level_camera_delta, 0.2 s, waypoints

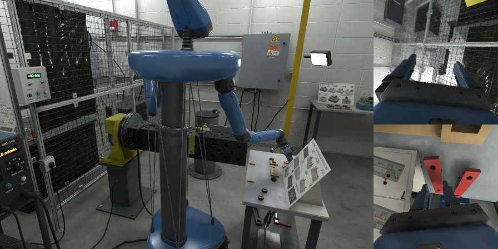R 742 741 1402, 43 86 -26, 13 23 96, 35. L -400 240 1967, -42 42 80, -89 0 -46, 94. Base. Camera 791, 0 31 95, 100 -1 0

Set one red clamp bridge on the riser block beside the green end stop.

R500517500501498501500 L500500500 B500500500
